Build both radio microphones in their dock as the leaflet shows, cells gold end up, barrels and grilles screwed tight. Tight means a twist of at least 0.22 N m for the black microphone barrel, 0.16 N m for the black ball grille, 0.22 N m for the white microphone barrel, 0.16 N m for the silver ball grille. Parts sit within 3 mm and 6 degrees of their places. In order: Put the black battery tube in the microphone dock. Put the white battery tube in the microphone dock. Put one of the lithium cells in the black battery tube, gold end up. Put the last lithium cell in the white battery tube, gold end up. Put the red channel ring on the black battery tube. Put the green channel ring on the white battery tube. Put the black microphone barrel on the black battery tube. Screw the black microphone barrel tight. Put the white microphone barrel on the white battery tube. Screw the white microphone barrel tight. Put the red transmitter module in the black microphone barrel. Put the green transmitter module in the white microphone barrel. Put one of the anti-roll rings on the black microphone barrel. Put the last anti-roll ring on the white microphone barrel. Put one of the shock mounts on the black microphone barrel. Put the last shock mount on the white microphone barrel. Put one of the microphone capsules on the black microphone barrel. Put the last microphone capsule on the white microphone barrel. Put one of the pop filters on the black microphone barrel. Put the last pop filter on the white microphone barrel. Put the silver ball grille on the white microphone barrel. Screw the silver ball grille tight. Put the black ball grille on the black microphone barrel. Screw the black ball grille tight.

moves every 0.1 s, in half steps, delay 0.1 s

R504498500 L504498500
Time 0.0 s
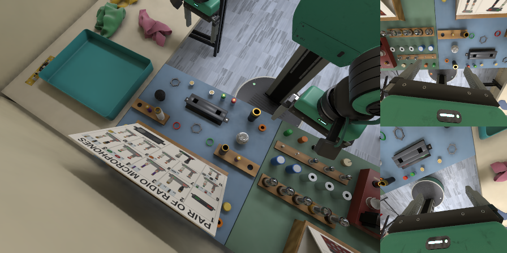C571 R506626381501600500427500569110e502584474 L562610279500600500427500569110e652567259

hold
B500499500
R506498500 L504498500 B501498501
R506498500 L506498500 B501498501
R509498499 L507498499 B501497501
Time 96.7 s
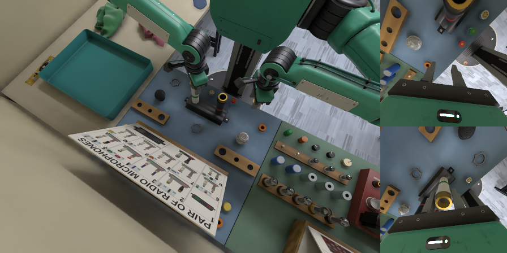C571 R501656342500600500485500599039e429566389 L556658325500600500504500600040e634595277

R501502503498614499500e511478500
R499502502498614499500
R499502502498614499500e515474500
R501502503498614499500
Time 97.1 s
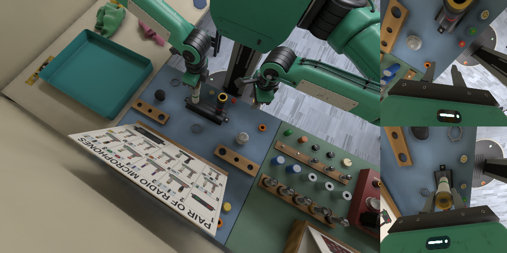C571 R501656342500600500563500577039e431561390 L556658325500600500504500600040e634595277

R501502503498614499500e520470498
R501500503498614499500
R501500503498612499500
R501500503498612499500e525470497
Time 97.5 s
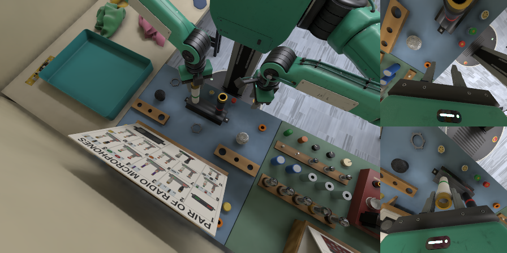C571 R501657342500600500600500494039e436555389 L556658325500600500504500600040e634595277

R499500502498612499500
R499500502498612499500e529466499
R501500503498612499500
R502500501498612499500e536462498
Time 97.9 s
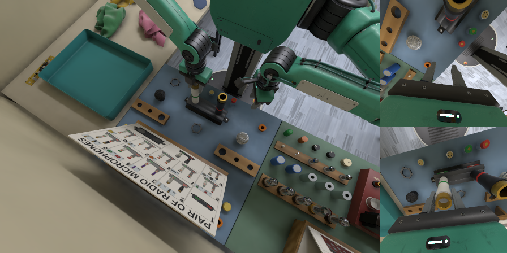C571 R501657342500600500570500429039e442547390 L556658325500600500504500600040e634595277

R500498500498612499500
R500498500496612498500
R499498502496608498500e548460499
R499498502496590498500
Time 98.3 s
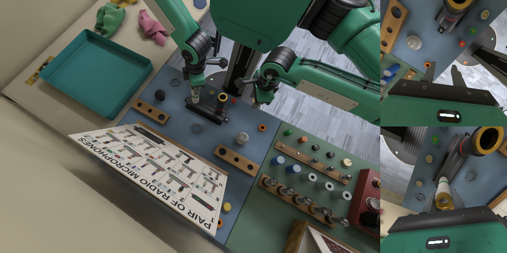C571 R501657342500600500494500400039e451538390 L556658325500600500504500600040e634595277

R499498502498568499514
R497498501498538499500
hold
hold
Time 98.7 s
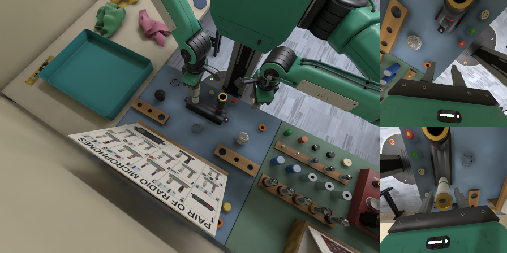C571 R500657342500600500454500411053e456534390 L556658325500600500504500600040e634595277

R498498504500492500500
R498498504502454501500
R499500502501412503500
R499502502499392502500
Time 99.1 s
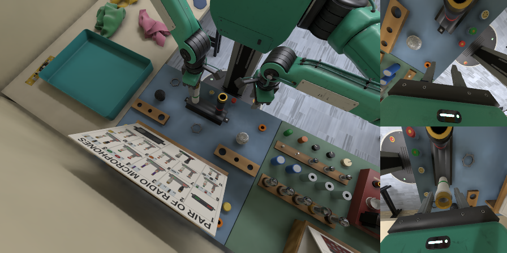C571 R500657342500600500476500403053e451538390 L556658325500600500504500600040e634595277

R498500504500388500500
R500498504502388501500
R501500503501388503500
R501500503501388503500
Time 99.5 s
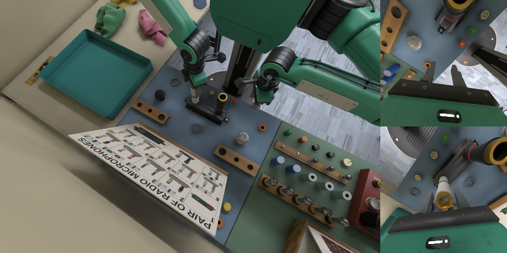C571 R500657342500600500556500417053e441548390 L556658325500600500504500600040e634595277

R499500502502388501500e470536500
R499500502500390500500
R501498503500390500500
R501498503502388501500
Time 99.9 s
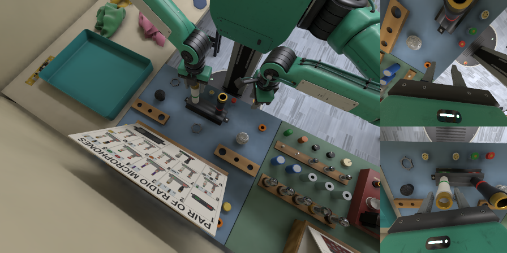C571 R500657342500600500599500485053e435555390 L556658325500600500504500600040e634595277

R501500503502388501500e480532496
R501500503500388500500
R501498503499388502500
R499500502501388503500e486528498
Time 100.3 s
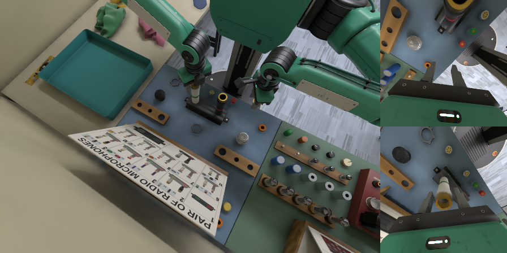C571 R500657342500600499570500572053e431562390 L556658325500600500504500600040e634595277

R499500502502388501500
R501498503502388501500e485526500
R501498503502388501500
R501500503502390501500e488524497
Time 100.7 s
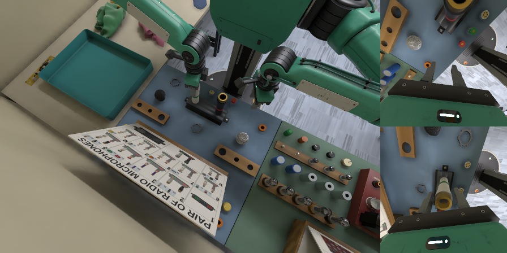C571 R500657342500600500504500600053e428567389 L556658325500600500504500600040e634595277

R499500502500390500500
R499500502500388500500e488522502
R500500504501388503500
R501498503501388503500
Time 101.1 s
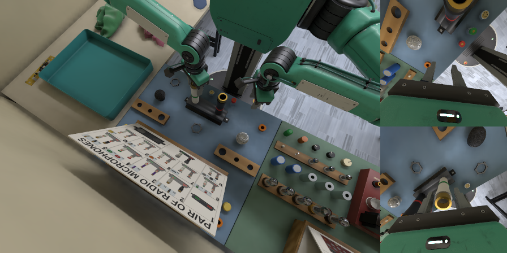C571 R500657342500600500429500570053e426572389 L556658325500600500504500600040e634595277

R501498503502388501500e492520499
R499498502502388501500
R499500502502390501500
R501500503500398500500e496516500
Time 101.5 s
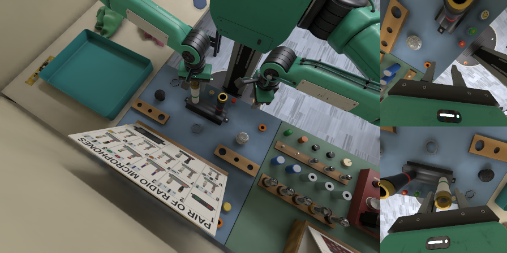C571 R500657342500600500400500494053e424577389 L556658325500600500504500600040e634595277

R501498503500414500500
R501498503499448502500
hold
R501500503500498500500
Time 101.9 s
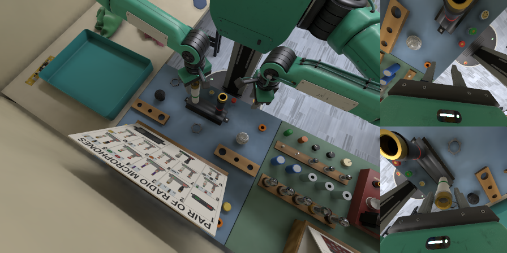C571 R500657342500600499416500446053e424578389 L556658325500600500504500600040e634595277

R499498502
R499498502
R501498503500500500460
R501498503500500500460
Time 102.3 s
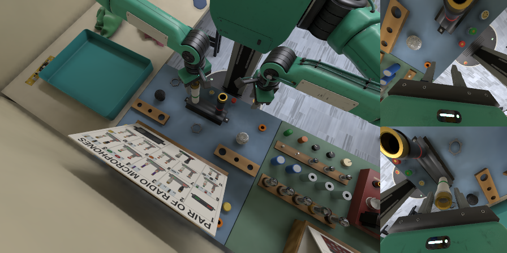C571 R500657342500600500416500446053e424578389 L556658325500600500504500600040e634595277

R501498503500500500460
R499498502500500500490
R499498502500500500490
R501498503500500500490
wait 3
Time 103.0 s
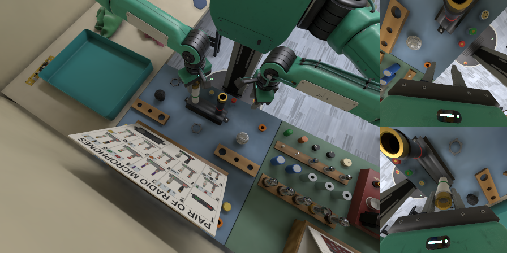C571 R500657342500600500416500446039e424578389 L556658325500600500504500600040e634595277

hold
R499498502500546500500
R499498502498594499500e504486500
R499498502498612499500
R499498502498612499500e509482499
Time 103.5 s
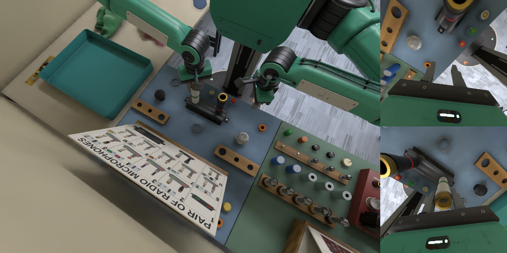C571 R500657342500600500400500497039e424576389 L556658325500600500504500600040e634595277

R499498502498612499500
R499498502498612499500e508480501
R499498502498612499500
R501498503498612499500e509480499
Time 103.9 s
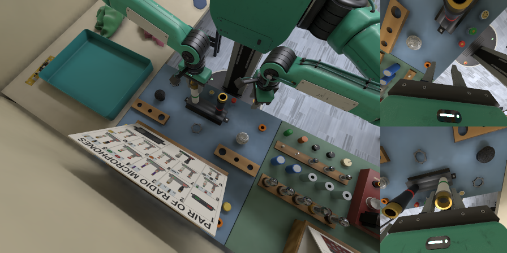C571 R500657342500600500431500572039e426571390 L556658325500600500504500600040e634595277

R501498503498612499500
R500498500498612499500e511478500
R500498500498612499500
R500498500496612498500
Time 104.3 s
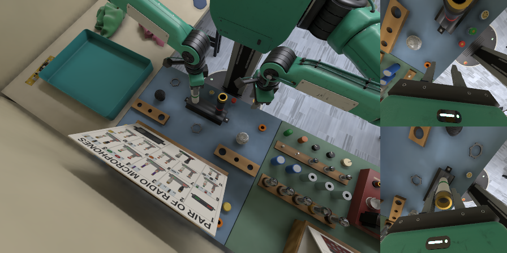C571 R500657342500600501508499600039e428567389 L556658325500600500504500600040e634595277

R499498502496612498500e512476503
R499498502497612501500
R499498502497612501500
R500498500497612501500e515470500
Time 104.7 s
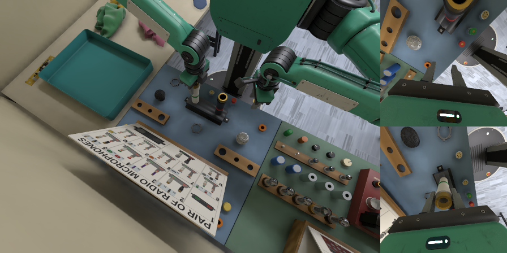C571 R500657342500600501579499561039e431562390 L556658325500600500504500600040e634595277

R499496502497612501500
R499496502497612501500e522466499
R499496502497612501500
R499496502497612501500e527464498
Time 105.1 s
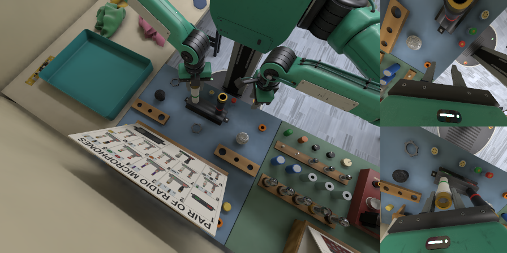C571 R500657342501600500598499482039e435555390 L556658325500600500504500600040e634595277

R499496502500612500500
R499496502500612500500e533464499
R501498503498610499500
R501496503498610499500
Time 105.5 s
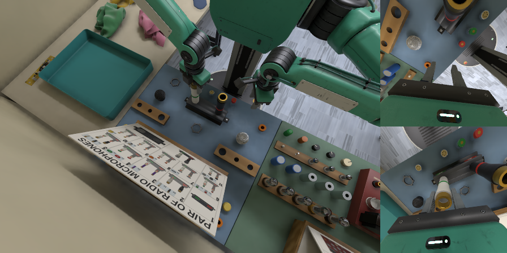C571 R500657342500600500553500415039e442547390 L556658325500600500504500600040e634595277

R501496503498612499500e540460497
R499496502498612499500
R500496500498602499500
R500496500498586499514
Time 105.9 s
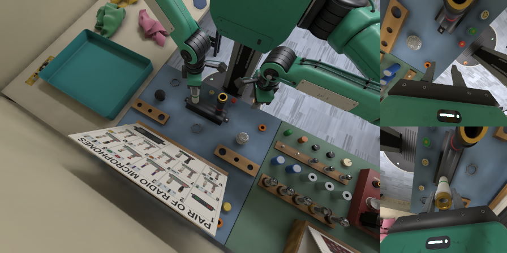C571 R500657342500600501476501403040e451539390 L556658325500600500504500600040e634595277

R500496500498552499500
hold
hold
hold
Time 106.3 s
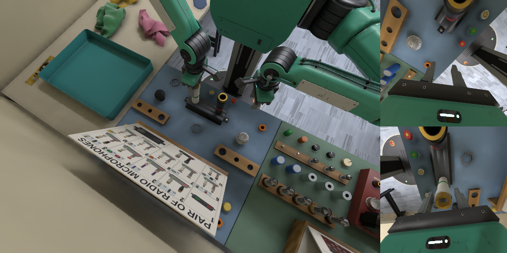C571 R500657342500600500454500411053e454536390 L556658325500600500504500600040e634595277

hold
R500500504500492500500
R500500504499454502500
R499500502499412502500
R497498501502392501500
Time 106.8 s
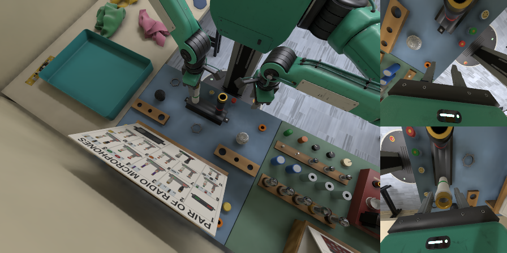C571 R500657342500600500476500403053e449539390 L556658325500600500504500600040e634595277

R498500504502388501500
R500500504500388500500
R501500503499388502500e466538499
R501498503501390503500
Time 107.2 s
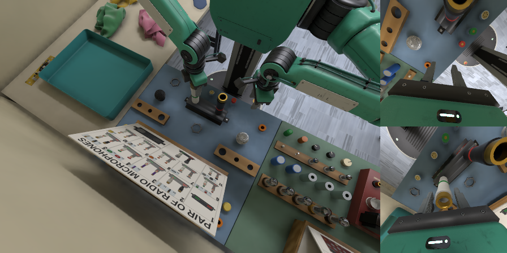C571 R500657342500600500556500417053e440549390 L556658325500600500504500600040e634595277

R501498503501390503500
R499500502502388501500e472538499
R499500502502388501500
R501498503500388500500
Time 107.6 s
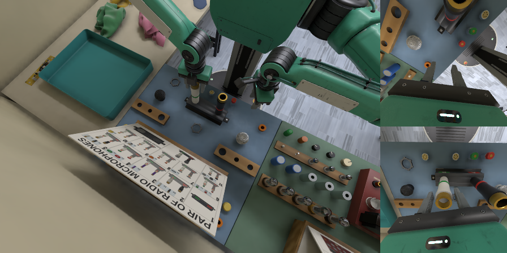C571 R500657342500600500600500496053e434556390 L556658325500600500504500600040e634595277

R501498503500388500500e478530500
R501500503502388501500
R499500502502388501500
R499500502500390500500e484528502
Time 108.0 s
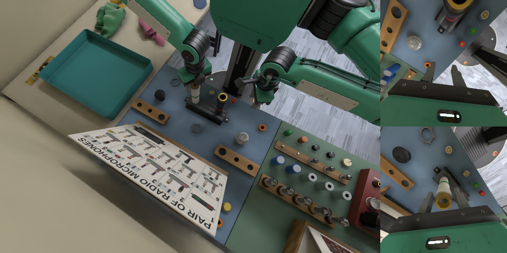C571 R500657342500600500577500564053e430563390 L556658325500600500504500600040e634595277

R501500503500390500500
R501498503501388503500
R499498502501388503500e488526497
R499498502502388501500
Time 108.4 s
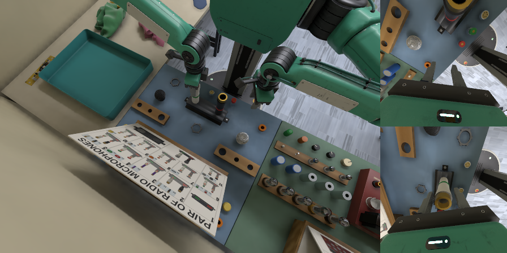C571 R500657342500600500504500600053e428568389 L556658325500600500504500600040e634595277

R501500503502388501500e489522500
R501500503500388500500
R501498503500388500500e492522499
R501498503502388501500
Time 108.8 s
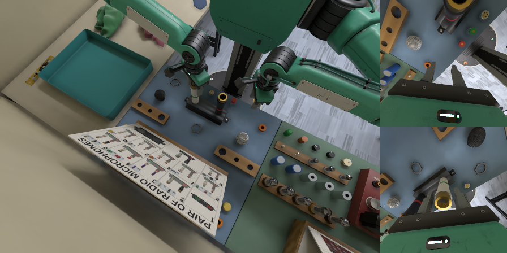C571 R500657342500600500429501570053e425573390 L556658325500600500504500600040e634595277

R501500503501388503500
R499500502501388503500e494518500
R499498502502390501500
R501498503502400501500
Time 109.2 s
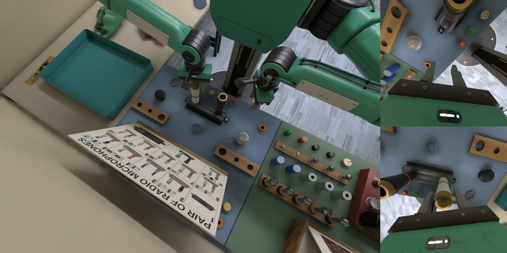C571 R500657342500600500400500494053e424577389 L556658325500600500504500600040e634595277

R501500503500414500500e496512498
R501500503500448500500
R501498503500482500500
hold
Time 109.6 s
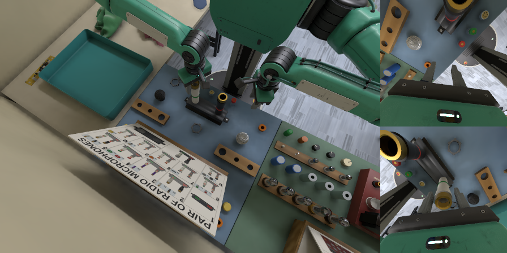C571 R500657342500600500416500446053e423578389 L556658325500600500504500600040e634595277

R499498502
R499498502500500500460
R499498502500500500460
R501500503500500500460
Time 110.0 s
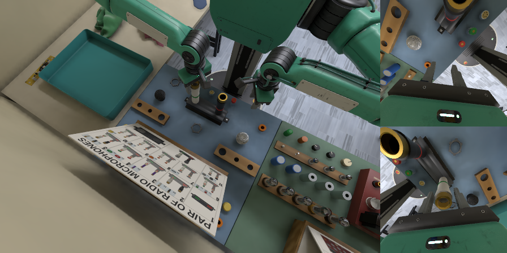C571 R500657342500600500416500446039e423578389 L556658325500600500504500600040e634595277

hold
hold
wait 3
R501500503500546500500
R501500503498594499500e504488500
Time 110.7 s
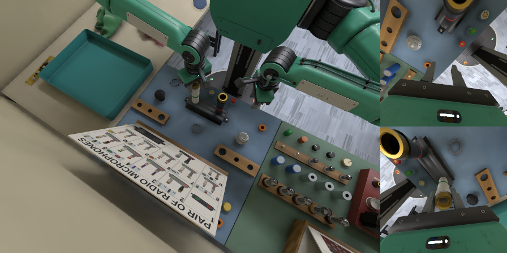C571 R500657342500600500414500449039e424578389 L556658325500600500504500600040e634595277

R499500502498612499500
R499498502498612499500e506484500
R499498502498612499500
R499498502498612499500e506482500
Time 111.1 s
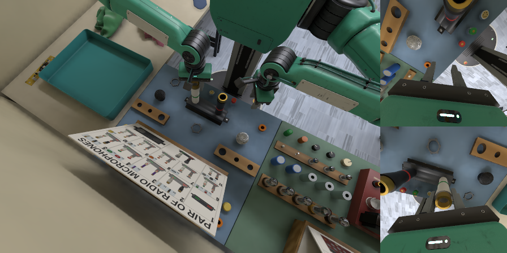C571 R500657342500600500404500529039e425574389 L556658325500600500504500600040e634595277

R499498502498612499500
R499498502498612499500e508480501
R499498502498612499500
R499498502498612499500e511478500
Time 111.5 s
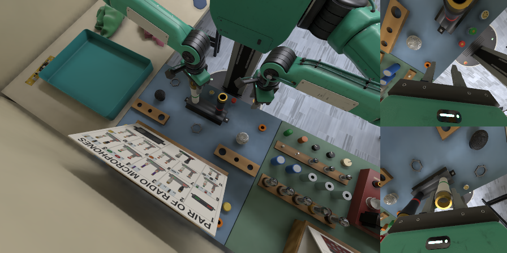C571 R500657342500600500457500590039e427570390 L556658325500600500504500600040e634595277

R501498503498612499500
R501498503498612499500e511476500
R500498500496612498500
R500498500496612498500e513476501
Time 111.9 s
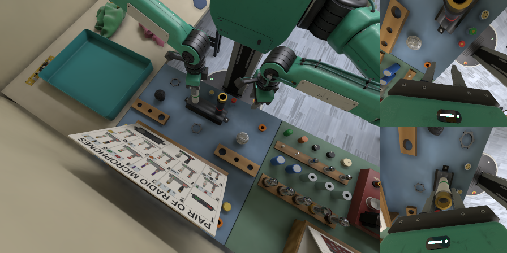C571 R500657342500600501538499592039e429565390 L556658325500600500504500600040e634595277

R499498502497612501500
R499498502497612501500e517472501
R499498502497610501500
R499498502497612501500e522468500
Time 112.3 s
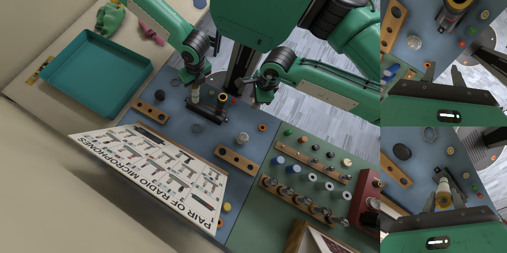C571 R500657342501600500594499534039e432559390 L556658325500600500504500600040e634595277

R499496502497612501500
R499496502497612501500e525466497
R499496502498612499500
R499496502498612499500e531464498
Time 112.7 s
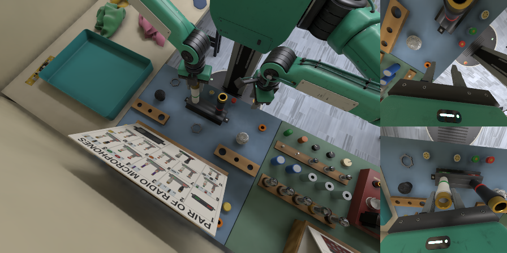C571 R500657342500600500588499453039e437552390 L556658325500600500504500600040e634595277

R499496502500612500500
R501496503500612500500
R501496503498612499500e540460497
R499496502498610499500
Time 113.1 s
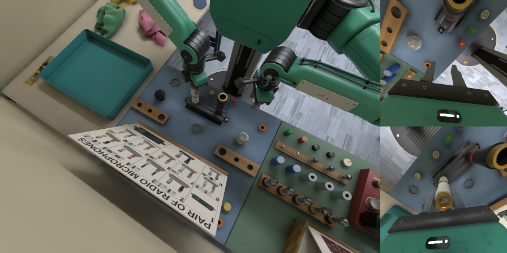C571 R500657342500600500524500403039e445543390 L556658325500600500504500600040e634595277

R500496500498600499500
R500496500498586499514
R500496500498552499500
hold
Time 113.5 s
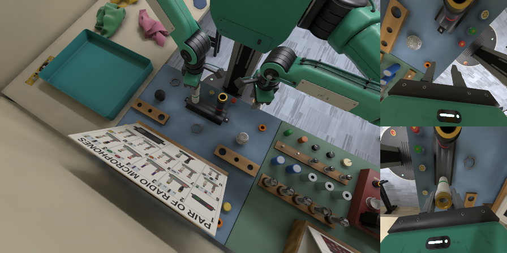C571 R500657342500600500457500410053e452537390 L556658325500600500504500600040e634595277

R498500504
hold
hold
R501498503500492500500
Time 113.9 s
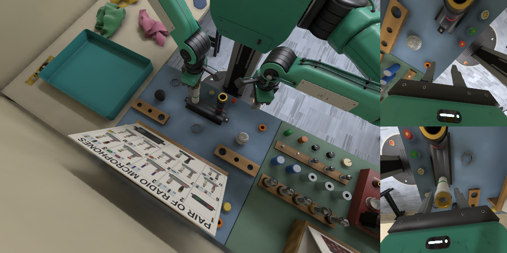C571 R500657342500600500454500411053e452537390 L556658325500600500504500600040e634595277

R501498503500454500500
R499500502499412502500
R498502504501392503500
R498500504502388501500
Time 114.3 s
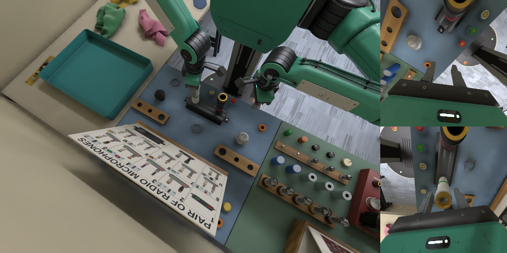C571 R500657342500600500497500400053e446543390 L556658325500600500504500600040e634595277

R501498503502388501500
R501498503500390500500e468538499
R501500503500390500500
R501500503501388503500
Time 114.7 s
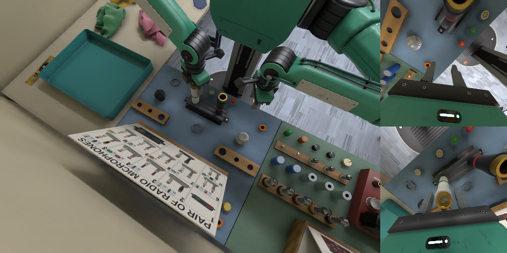C571 R500657342500600500572500430053e438551390 L556658325500600500504500600040e634595277

R499500502501388503500
R499498502500388500500e478532501
R500498504500388500500
R500500504502388501500
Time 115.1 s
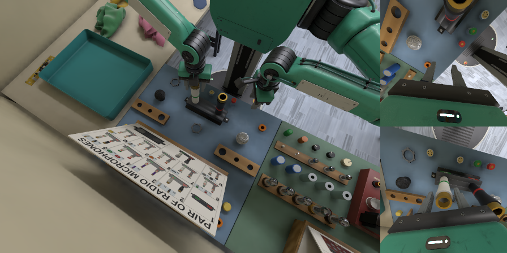C571 R500657342500600500600500507053e433558390 L556658325500600500504500600040e634595277

R501500503502390501500
R500500500500388500500e486528498
R499500502499388502500
R501498503501388503500
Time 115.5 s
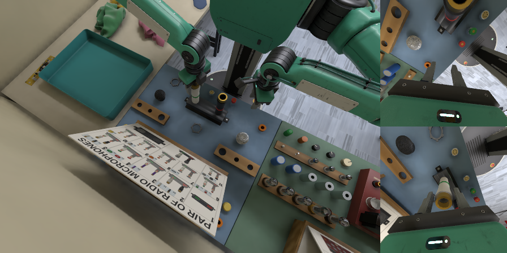C571 R500657342500600500562500579053e429564390 L556658325500600500504500600040e634595277

R501498503502388501500e488526497
R501498503502388501500
R499500502502388501500
R501500503502388501500e489524500
